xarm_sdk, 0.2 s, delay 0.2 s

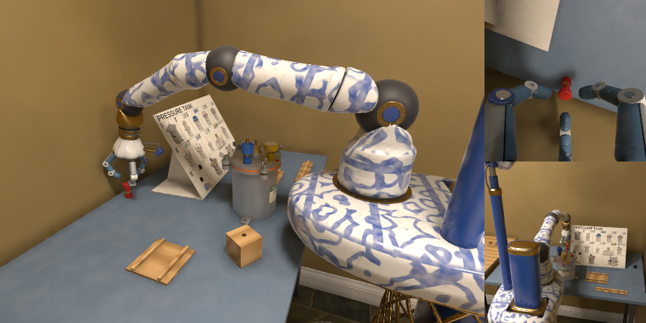R 749 -22 64, 20 1 -98, 14 99 4, 46, tips 0 -31 133, 27 15 133, -27 15 132. Base. Camera 147 609 453, 30 -87 -38, -94 -33 0
arm.set_servo_cartesian([749.5, -22.2, 64.0, 177.9, 11.5, 171.6])
arm.set_gripper_position(274)
arm.move_thumb(0.0, -30.9, 132.7)
arm.move_index(26.7, 15.2, 132.9)
arm.move_middle(-26.8, 15.4, 132.5)
base.move(0.0, 0.0, 0.0)

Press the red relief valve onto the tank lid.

arm.set_servo_cartesian([758.8, -22.6, 30.8, 177.9, 11.5, 171.6])
arm.set_gripper_position(273)
arm.move_thumb(0.0, -30.8, 132.2)
arm.move_index(26.8, 15.2, 132.8)
arm.move_middle(-27.0, 15.6, 132.6)
base.move(0.1, 0.1, 0.0)
